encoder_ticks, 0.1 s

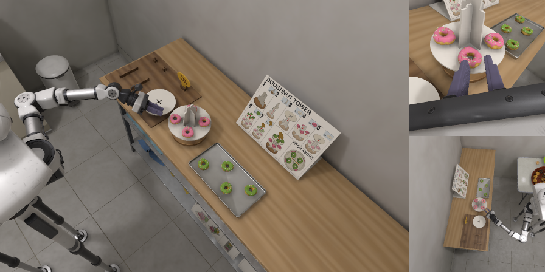R joints -73 86 87 118 63 32 11, 757 -73 155, 45 -81 -39, -74 -57 34, 25. Torso joints 609. Base. Camera 200 -716 1247, 45 31 -84, 63 -77 6
1213,3022,3038,3392,2760,2410,2170,25,609,0,0,2048

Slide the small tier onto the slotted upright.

1136,2989,3075,3450,2761,2315,2093,13,608,0,0,2048
